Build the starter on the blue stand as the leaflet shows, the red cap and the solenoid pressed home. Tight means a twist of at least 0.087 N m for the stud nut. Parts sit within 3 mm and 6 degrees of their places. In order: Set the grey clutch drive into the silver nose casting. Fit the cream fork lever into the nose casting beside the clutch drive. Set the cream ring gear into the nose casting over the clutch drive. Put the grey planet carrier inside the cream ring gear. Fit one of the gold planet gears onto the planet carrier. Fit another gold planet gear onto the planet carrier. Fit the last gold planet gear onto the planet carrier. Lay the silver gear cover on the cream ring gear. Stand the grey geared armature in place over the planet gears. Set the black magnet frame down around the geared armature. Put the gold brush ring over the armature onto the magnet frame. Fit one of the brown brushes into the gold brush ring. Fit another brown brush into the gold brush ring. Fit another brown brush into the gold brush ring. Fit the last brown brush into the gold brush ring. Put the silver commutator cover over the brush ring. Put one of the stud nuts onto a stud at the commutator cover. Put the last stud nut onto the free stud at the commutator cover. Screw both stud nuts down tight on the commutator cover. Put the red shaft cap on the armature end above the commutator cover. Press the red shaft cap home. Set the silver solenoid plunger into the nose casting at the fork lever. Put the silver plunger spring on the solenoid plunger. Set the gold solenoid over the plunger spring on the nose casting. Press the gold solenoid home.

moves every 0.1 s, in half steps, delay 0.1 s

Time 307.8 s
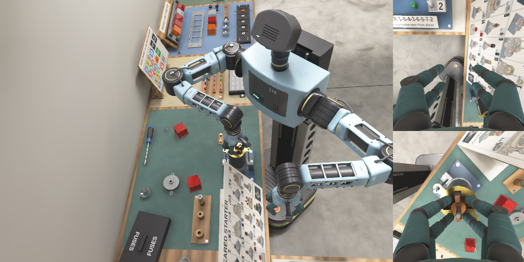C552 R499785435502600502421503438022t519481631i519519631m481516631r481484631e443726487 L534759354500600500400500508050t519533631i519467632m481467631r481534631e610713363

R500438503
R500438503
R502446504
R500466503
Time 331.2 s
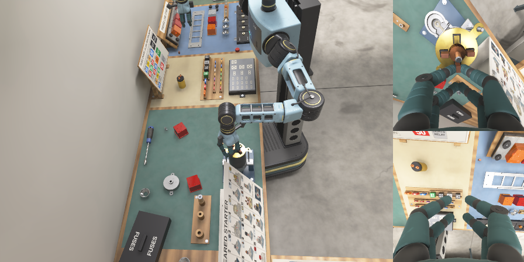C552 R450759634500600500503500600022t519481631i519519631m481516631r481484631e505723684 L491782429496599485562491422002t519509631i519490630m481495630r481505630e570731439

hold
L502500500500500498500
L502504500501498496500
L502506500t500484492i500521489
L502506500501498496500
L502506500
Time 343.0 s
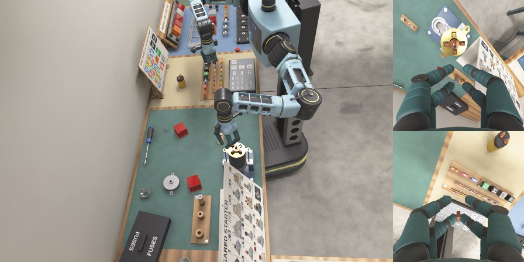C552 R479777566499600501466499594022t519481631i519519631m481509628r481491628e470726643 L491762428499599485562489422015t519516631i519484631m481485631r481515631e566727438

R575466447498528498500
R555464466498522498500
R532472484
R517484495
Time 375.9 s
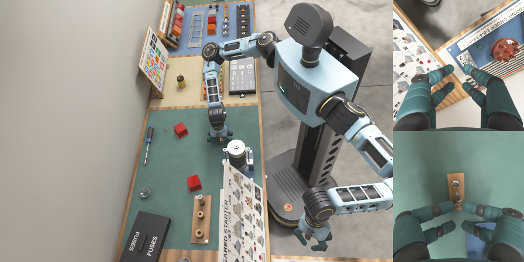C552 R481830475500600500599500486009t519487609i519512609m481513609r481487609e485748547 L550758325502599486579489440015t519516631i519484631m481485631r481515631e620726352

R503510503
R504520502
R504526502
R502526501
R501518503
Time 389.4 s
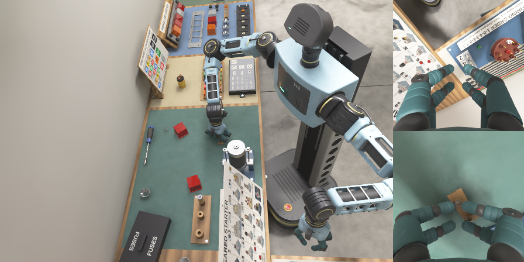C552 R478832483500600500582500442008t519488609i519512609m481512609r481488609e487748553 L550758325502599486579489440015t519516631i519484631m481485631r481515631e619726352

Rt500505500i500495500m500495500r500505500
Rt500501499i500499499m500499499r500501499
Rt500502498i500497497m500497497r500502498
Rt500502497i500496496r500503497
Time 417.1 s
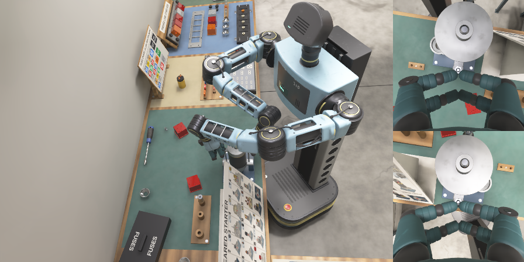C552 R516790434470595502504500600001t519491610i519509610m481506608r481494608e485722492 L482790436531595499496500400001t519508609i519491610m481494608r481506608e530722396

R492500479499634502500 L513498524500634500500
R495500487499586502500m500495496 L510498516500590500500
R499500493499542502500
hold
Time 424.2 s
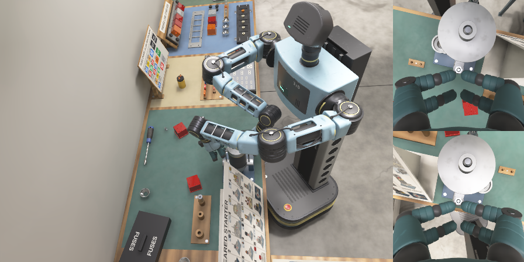C552 R517790435469595497488499599007t519488609i519512609m481511608r481489609e485722492 L482790435531595504513500401007t519511609i519488609m481489609r481511609e530723395

R498500514498428499500 L508500488500430500500r500495500
R499500513498434499500t500505500i500495500m500495500r500505500 L507500490498436499500t500495500i500505500m500505500r500495500
R502500501500500500500t500503500i500499500r500503500 L502498501500500500500t500499500i500501500r500498500
R504500486500578500500t500502498i500497497m500498498r500502498 L501500516500580500500t500498498i500504497m500502498r500498498
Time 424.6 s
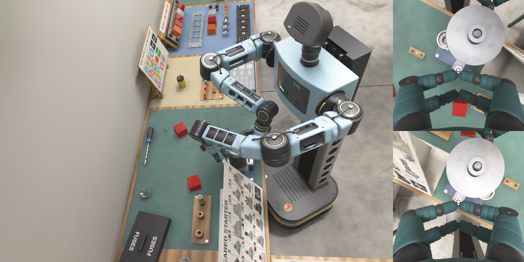C552 R516790436472595488461500592001t519492610i519509610m481507609r481493609e483721497 L482790434528595512539500408001t519508610i519491610m481493609r481507609e532722390

R504500478501632498500t500503496i500493494m500495495r500505495 L501500527499632502500t500496496i500507494m500504496r500495495
R499500473500652500500t500505495i500491493m500493494r500507494 L505500531499654502500t500495495i500509493m500506494r500493494
R495500473500660500500t500505496i500492494m500494495 L511500529499660502500
R492500479500634500500m500494496 L513500524500636500500m500505496e491480538
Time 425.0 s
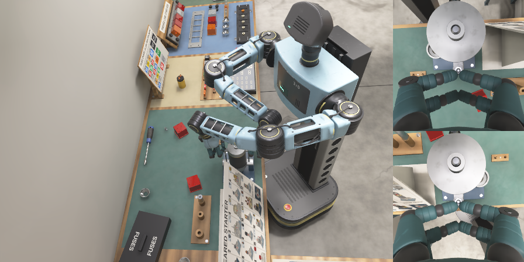C552 R516790433471595508525500597001t519492609i519509609m481506608r481494608e486725489 L482790437529595492475500403001t519508609i519491609m481494607r481506608e529723398

R495500487500588500500 L510500516498590499500r500495496e495484524
Ri500492494 Li500508494
hold
Lt500496498i500506496m500503499r500497498
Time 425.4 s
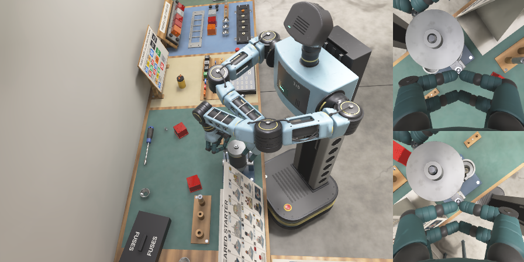C552 R515790431478595521567499574001t519492609i519509609m481506608r481494608e490728484 L483790439523595479432500427001t519508609i519491609m481494607r481506607e528720403

Lt500498499i500504498m500501500r500499500
R504500502499492502500t500504497i500494496m500496497r500504497 L503498499500492500500i500503498
R507500510499452502500t500501499i500498499m500499499r500501499 L497498492500452500500t500499499i500501499m500501499r500499499
R510500518499406502500t500499500i500501500m500501500r500499500 L494498484500404500500t500501500i500499500m500499499r500500499
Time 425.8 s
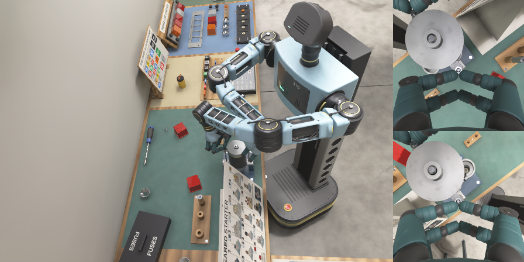C552 R516790431478595520566500575001t519492609i519508609m481506608r481494608e490728484 L483790439523595479433500426001t519508609i519491609m481493608r481506608e528720403

R511500525500366500500t500497500i500504500m500503500r500497500 L493500477500366500500t500503500i500497500m500497499r500502499
R508498526500356500500t500497500 L495500473500356500500m500498499r500502499
R506498520500390500500i500502500 L498500479500390500500m500498500r500503500
Rm500502500r500497500 Lm500498501r500503501
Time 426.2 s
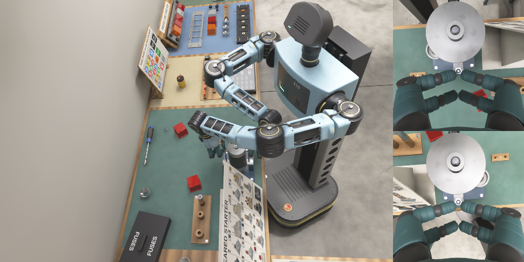C552 R517790434470595502506500600006t519489609i519511609m481508608r481492608e486725489 L482790436530595498494500400006t519511609i519489609m481491607r481508608e529722399

Rm500502501r500497501 L502498496r500503501
Rm500502501 L503498499500492500500m500498501
Rm500502501 L502498501
R502500501500500500500 Lm500499501
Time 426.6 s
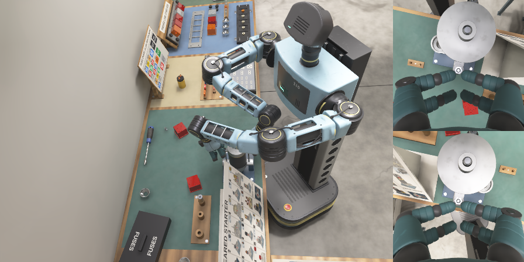C552 R517790435470595496488500599007t519488609i519511609m481510608r481489609e485723493 L482790435530595503512500401007t519511609i519489609m481489608r481511608e530722395

hold
R499500506500474500500t500505500i500495500m500495500r500505500 L503498497500474500500t500495500i500505500m500504501r500496501
R496500514499428502500m500495500 L506498487500428500500m500505500
R496500514499436502500 L505498489501436498500t500495500i500505500m500505500r500495500
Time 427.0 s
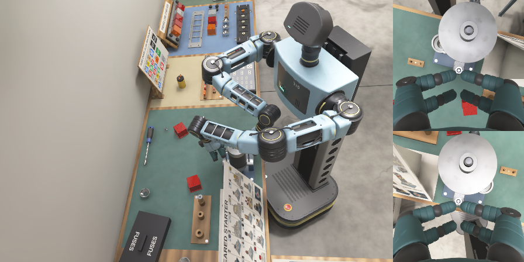C552 R517790435470595494482500598003t519491609i519509609m481509609r481490609e484723493 L482790435530595505518500402003t519509609i519490609m481490609r481510609e530722395

R501500503499500502500t500501500i500499500e500492500 L502498501503500499500t500499500i500501500
R504500486500578500500t500502498i500497497m500498498r500502498 L499500517502578501500t500498498i500503497m500502498r500498498
R502500477500630500500t500504497i500494496m500495496r500505496 L501500527502630501500t500496496i500507495m500504496r500495496
R499500473500652500500t500505496i500492494m500493494r500506494 L504500530499652502500t500494495i500509493m500506494r500494494
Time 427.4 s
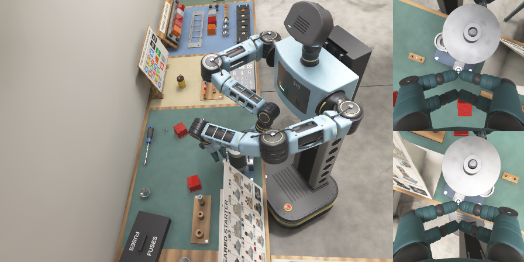C552 R516790435469595495483500599001t519492609i519508609m481507609r481493609e484722495 L482790435530595506517501401001t519508610i519491610m481493609r481507609e531722393

R495500473500658500500m500494495r500506495 L511500529499660502500
R492500479500634500500m500494496 L512500526499636502500t500495496
R495500487500588500500 L510500516500590500500
R498500495
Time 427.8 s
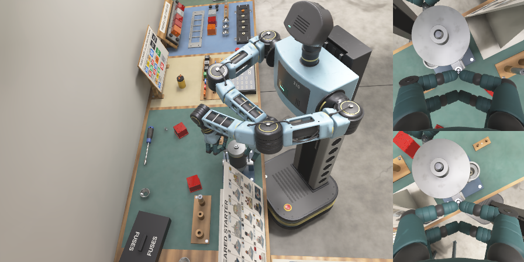C552 R516790431475595519559500581000t519492609i519508609m481506607r481494607e489727485 L483790439525595482441500419000t519508609i519492609m481494607r481506607e528721402

hold
hold
hold
R507500508500452500500t500504497i500494496m500496497r500504497 L497500492500452500500t500496497i500506495m500504497r500496497
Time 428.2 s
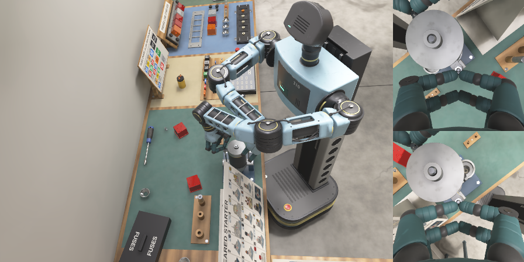C552 R515790431477595521568500573000t519492609i519508609m481505607r481494607e490728484 L483790439523595479432500427000t519508609i519492610m481494607r481506607e528720403

R512500517500402500500t500501499i500498499m500499499r500501499 L493500486498404499500t500499499i500502498m500501499r500499499
R511500525500362500500t500499500i500501500m500501500r500499500 L493500477498362499500t500501500i500499500m500499500r500501500
R509500528500354500500t500497500i500503500m500503500r500497500 L495500473499354497500t500504500i500496500m500497500r500503500
R505500522502390501500 L498498479500390500500m500497500
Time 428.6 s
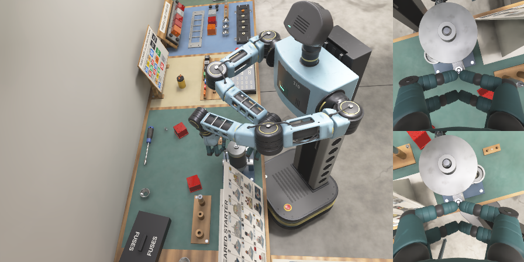C552 R516790433470595508525500597001t519491609i519509609m481507608r481493608e488725487 L482790437530595492475500403001t519509609i519491609m481493607r481507608e528722401

L500498487500436500500i500497500
Rm500502500r500498500 Li500499500m500498501r500502501
R504498502500494500500m500502501r500498501 Lm500498501r500502501
R502498501m500502501 Lr500502501
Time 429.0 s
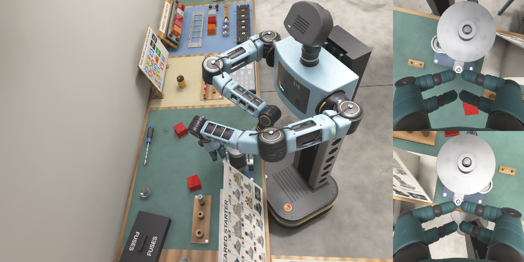C552 R517790435469595497488499599006t519489609i519511609m481509608r481491607e485723492 L482790435531595504512500401008t519512609i519488609m481491608r481509608e530722395

Rm500502501 Lm500498501r500502501
R499500506500474500500t500505500i500495500m500496501r500504501 L503500497500476500500t500495500i500505500m500504501r500496501
R498500514498428499500 L507500490498430499500
R499500513498434499500t500505500 L507500490499436497500t500495500i500505500
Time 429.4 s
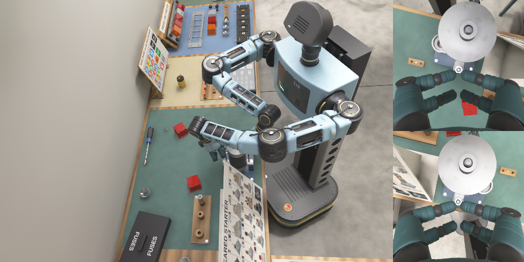C552 R516790435470595495482500598002t519491609i519509609m481509609r481491609e485722493 L482790435530595506518500402004t519510609i519490609m481491609r481509609e530722395

R502500501498500499500t500501500i500499500m500500499r500500499 L504500502500500500500t500499500
R504500486500578500500t500502498i500496497m500498498r500502498 L501500518500578500500t500498498i500503497m500502498r500498498
R504500478500632500500t500504495i500493494m500495495r500505495 L501500527502632501500t500496496i500506494m500505495r500495495
R499500473500652500500t500505495i500492493m500493495r500507495 L505500531500652500500t500495495i500508493m500507494r500493494
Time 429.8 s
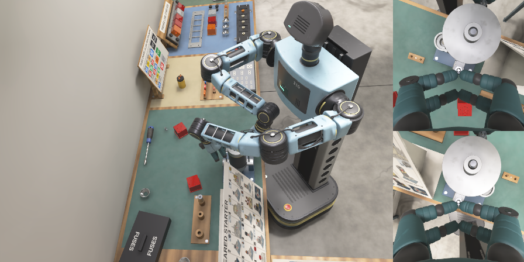C552 R516790435470595495483500599001t519491610i519509610m481507608r481493608e483722495 L482790435530595505516500401001t519509610i519492610m481493609r481507609e531722393

R495500473500658500500r500506496 L511500529500660500500m500506495
R492498479500634500500i500492494 L512498526500636500500
R495498487500588500500 L510498516500590500500r500495496
hold
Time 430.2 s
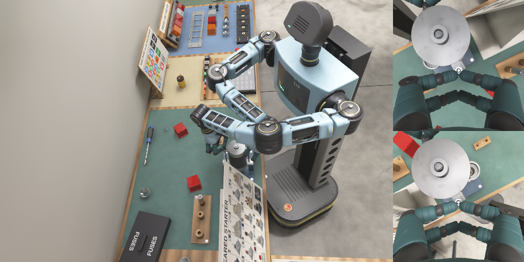C552 R516790431476595518560500580002t519491609i519509609m481506607r481494607e489727486 L483790439525595482441500419001t519509609i519492609m481494607r481506607e528722402

hold
hold
hold
R507498508499450502500t500504497i500494495m500496497r500504497 L498498495500452500500t500496497i500506496m500504497r500496497
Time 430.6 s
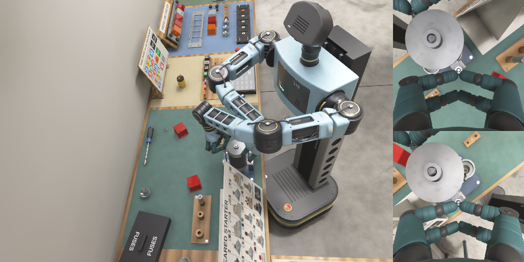C552 R515790431478595521568500573002t519491609i519509609m481506607r481494607e490728485 L483790439523595479432500427001t519509609i519492609m481494607r481506607e528721403

R512498517499402502500t500501499i500498498m500499499r500501499 L493498486500404500500t500499499i500502499m500501499r500499499
R513500524499362502500t500499500i500501500m500501500r500499500 L493498477498362499500t500501500i500499500m500499500r500501500
R510500527501354503500t500497500i500503500m500503500r500497500 L495500473498356499500t500503500i500496500m500497500r500503500
R508500521502390501500 L498500479499390497500
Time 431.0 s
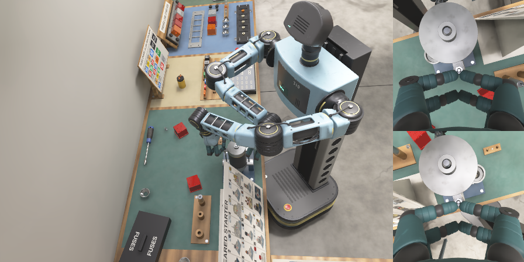C552 R516790433470595507526501597002t519491609i519509609m481507608r481493608e488726487 L482790437530595492474500403002t519509609i519492609m481493608r481507608e528722401

R504498515502436501500t500498500m500503500r500498500 Li500498500m500497500r500503500
R504498506r500498501 Li500499500m500497501r500503501
Rm500502501r500498501 L503498499500492500500
Rm500502501r500498501
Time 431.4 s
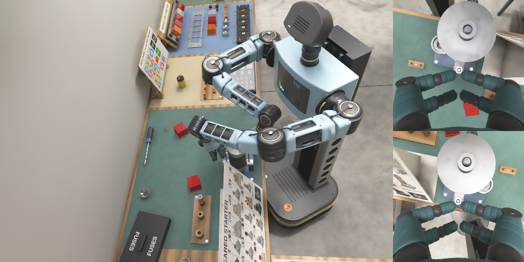C552 R517790435469595496488500599007t519489609i519512609m481510608r481491608e485723493 L482790435531595504511500401007t519512609i519489609m481490608r481510608e530723396

Lm500499501
Rr500499501
R500500504500474500500t500505500i500495500m500496501r500504501 L504498495499474502500t500495500i500505500m500504500r500496500
R496500514500428500500 L506498487499428502500m500505500
R497500512500436500500t500505500i500495500m500495500r500505500 L506498487499436502500t500495500r500495500
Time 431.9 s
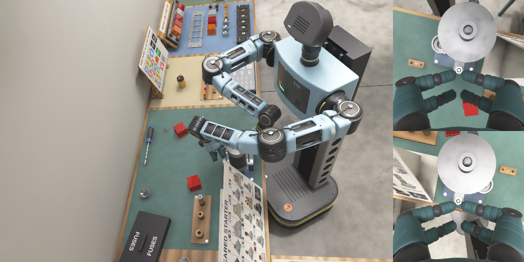C552 R517790435469595495485500599006t519489609i519511609m481511609r481490609e484723493 L482790435531595504514500401006t519511609i519489609m481489609r481510609e530723395

R500500500500502500500t500501500i500499500 L502498501500500500500t500500499m500505500r500496500
R504500486500580500500t500502498i500496497m500498498r500502498 L501500516500580500500t500498498i500503497m500501498r500498498
R504500478500632500500t500504496i500493494m500495495r500504495 L501500527500630500500t500497497i500506495m500504496r500496496
R499500473500652500500t500505495i500491493m500494494r500506494 L506500529500652500500t500495496i500508493m500506494r500494494
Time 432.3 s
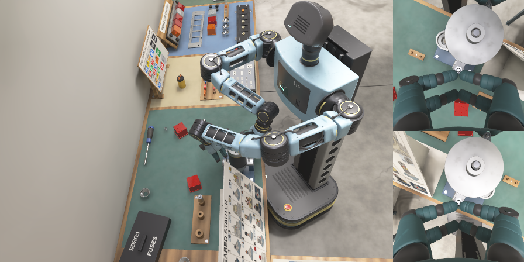C552 R516790435470595492475500597001t519492610i519509610m481507609r481493609e484723495 L482790435529595508525500403001t519509609i519492610m481494609r481507609e531723392

R495500473500656500500t500505496e532524444 L511500529500660500500
R494500480500632500500i500492494e525510461 L513498524500636500500m500505496r500495496e492482536
R495500487500586500500 L510498516500590500500
L507498508
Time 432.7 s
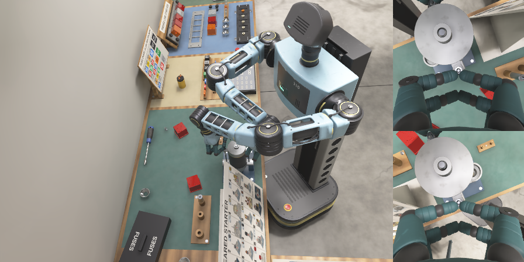C552 R516790431474595517554500584001t519492608i519509609m481506607r481494607e489727485 L482790438526595484447500415001t519509609i519492609m481494607r481506607e528722402

Lt500496498i500507495m500504498r500496498
Lt500496497m500504497r500496497
hold
R504500502499492502500t500504498i500494496m500496498r500504498 L503498499500492500500t500497498i500506496m500503498r500497498
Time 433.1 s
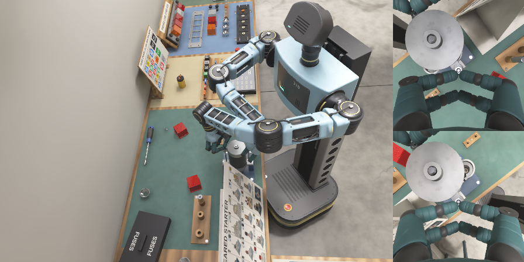C552 R515790431478595521568499573000t519492608i519509609m481506607r481494607e490726484 L483790439522595479432500427001t519509609i519492609m481494608r481506607e528720403

R507500508499452502500t500501499i500498499m500499499r500501499 L497498492500452500500t500499499i500502498m500501499r500499499
R510500516500404500500t500499500i500501500m500501500r500499500 L494500484500404500500t500501500i500499500m500499500r500501500
R511500525500366500500t500497500i500503500m500503500r500497500 L493500477500366500500t500503500i500497500m500497500r500503500
R508500526500356500500 L495500473500356500500
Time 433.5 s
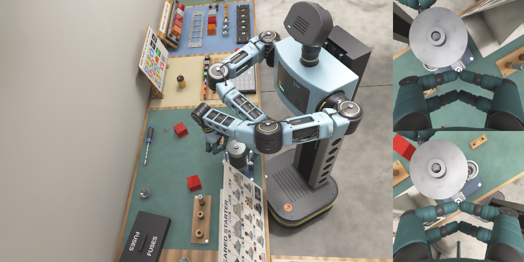C552 R516790431474595516553500585001t519492608i519509609m481507608r481494608e489725485 L483790438526595484447500415001t519509609i519492609m481493608r481507608e528721402

R505498522500392500500 L496498480499392497500
R505498513500436500500m500502500r500498500 L499498488499436497500m500498500r500502500
Rm500502501r500498501 Lm500498501r500502501
Rm500502501r500498501 L504498500500492500500m500498501r500502501
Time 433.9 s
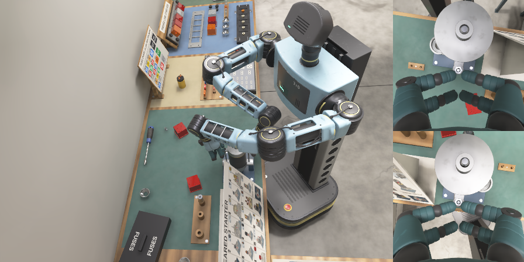C552 R517790434469595496489500599006t519489609i519511609m481509608r481491608e485721493 L482790435531595503510500401007t519512609i519489609m481491608r481509608e530723395

Rr500498501
Rm500501501 Lr500501501
Rr500499501 L502500501
hold
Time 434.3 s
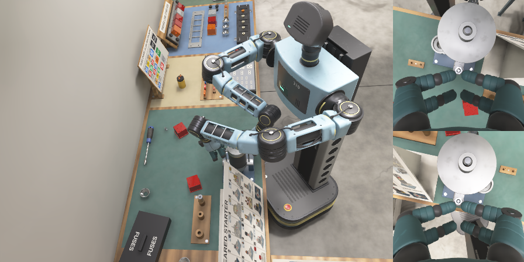C552 R517790434470595496487500599006t519489609i519511609m481511609r481489608e485721493 L482790435531595504512500401007t519512609i519489609m481489608r481511608e530722395

R501498503500494500500t500504500i500495500m500495500r500504500 L503500499500492500500t500495500i500505500m500504500r500495500
R498500510500452500500r500505500 L504500491500452500500
R495500515501422503500t500504500i500495500m500495500r500505500 L507500485500420500500t500495500i500505500m500504500r500495500
R498500508501464503500t500500501i500499500m500496500r500505500 L503500495500464500500t500500499i500501500m500504501r500496501
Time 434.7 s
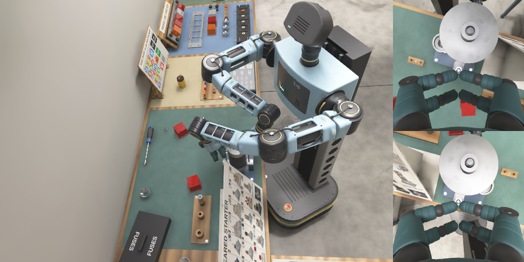C552 R517790435470595493476500597001t519492609i519509609m481507609r481492609e484721494 L482790435530595507524500403001t519509610i519491610m481492609r481507609e530722394

R503500495500540500500t500502498i500497497m500498498r500502498 L500500509500540500500t500498498i500503497m500502498r500498498
R505500480500610500500t500504497i500494496m500496496r500504496 L499500522500610500500t500497497i500506495m500504496r500496496
R501500474500644500500t500505496i500492494m500494494r500506494 L502500529499644502500
R495500473500656500500 L508500530499656502500t500495497i500507495m500505496r500495496
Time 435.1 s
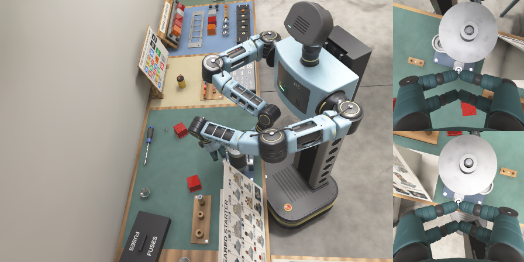C552 R516790434469595502505500600000t519492609i519508609m481506608r481494608e486723490 L482790436531595499496500400001t519508609i519492609m481494608r481506608e529723397

R492500474500652500500m500494495 L512500527499652502500i500508495r500495496
R492500483499612502500t500505496m500494496 L511500520500614500500i500509494m500506496r500494496
R495500491499564502500
hold
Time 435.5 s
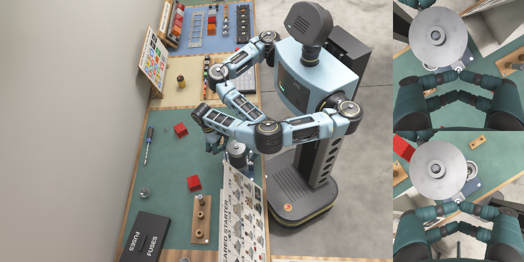C552 R515790431476595520564500577000t519492609i519508609m481505607r481494607e489726485 L483790439524595481437500422001t519508609i519492609m481494608r481505608e528721402

Rt500505497i500493496m500495497r500504497
Rt500504497i500494496m500496497 L502500501
Ri500495497m500497498r500503498
Ri500494496m500496497r500504497
R505500504500474500500t500502499i500497498m500498499r500502499 L499500497500474500500t500497498i500505497m500503498r500497498
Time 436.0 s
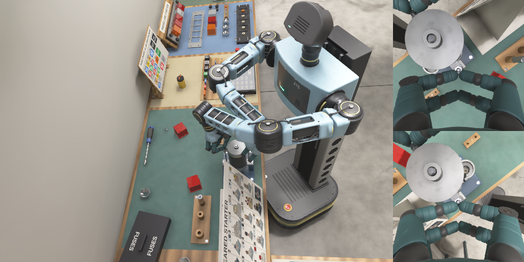C552 R515790431477595521568500573000t519492609i519508609m481506608r481494608e490727484 L483790439522595479432500427000t519508609i519492609m481494608r481505608e528721403

R510500511500428500500t500500501i500499500m500499500r500501500 L494500489500428500500t500499500i500499500m500499500r500500499
R511500520500384500500t500498500i500502500m500502500r500498500 L491500481500384500500t500502500i500498500m500498500r500502500
R510500527500356500500t500497500i500503500m500503500r500497500 L494500475500356500500t500504500i500496500m500497500r500503500
R506500525500370500500i500503500 L497500477500370500500i500497500
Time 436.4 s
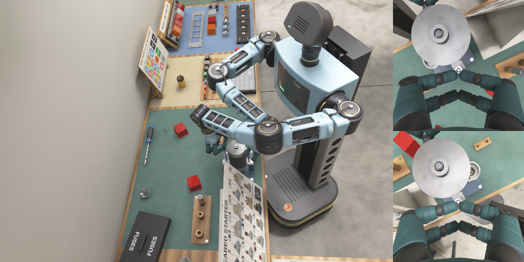C552 R516790432472595514545500589001t519491609i519509609m481506608r481493608e489725486 L482790438527595486456500410001t519508609i519491609m481493608r481506608e528722401

R505498518502414501500 L500498485499414497500t500502500m500498500r500503500
R505498509m500502500r500498500 L502498492m500498501r500503501
Rm500502500 Lm500498501
Rm500502501r500498501 L503498499500496500500
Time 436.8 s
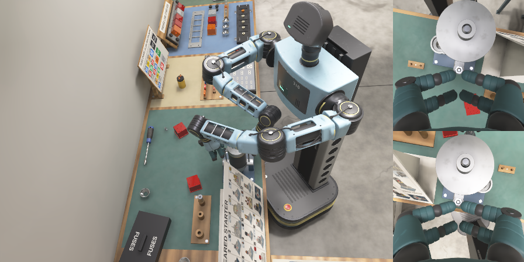C552 R517790435469595497490500599006t519489609i519511609m481509608r481491608e485722492 L482790435531595503511500401008t519512609i519488609m481490608r481510608e530723395

Rm500502501
Lr500501500
R501500503500492500500t500505500i500495500m500495500r500505500 L503500499500492500500t500495500i500505499m500505500r500495500
R498500510498450499500m500495500r500505500 L506500492500452500500i500505500
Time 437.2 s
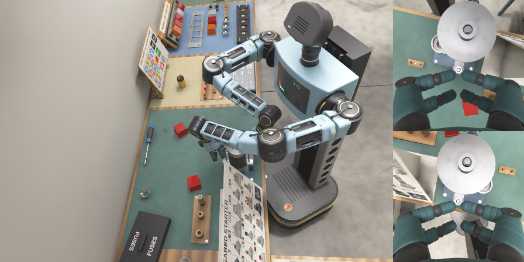C552 R517790435469595497488500599007t519489609i519511609m481511609r481489609e485722492 L482790435531595504512500401008t519512609i519488609m481489609r481511609e530723395

R497500516498418499500t500505500i500495500m500495500r500505500 L508498486502420501500t500495500i500505500
R498500508498462499500t500501500i500499500m500499500r500501500 L504498495502464501500t500499500m500504500r500496500
R503500495501540498500t500502498i500496497m500498498r500502498 L500498509502540501500t500498498i500503497m500502498r500498498
R505500480501610498500t500503497i500495496m500497497r500503497 L499500522499610502500i500504496m500503497r500497497
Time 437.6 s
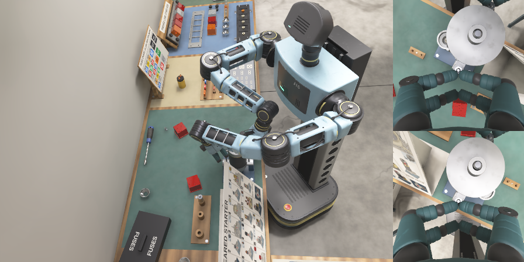C552 R516790436471595487461500592000t519492610i519509610m481507609r481493609e483720498 L482790434528595512539500408000t519508610i519491610m481493609r481507609e532723389

R501500474501644498500t500504497i500494496m500496497r500504497 L502500529499644502500t500496498i500506496m500504497r500496497
R495500472500656500500m500495497r500505497 L508500530499656502500t500496498i500506496m500505497r500495497
R492500474500652500500t500505497i500493496m500495497r500505497 L512500527497652501500i500507496m500505497r500495497
R492500483500612500500 L512500521497614501500t500495497i500508495m500505496r500495496
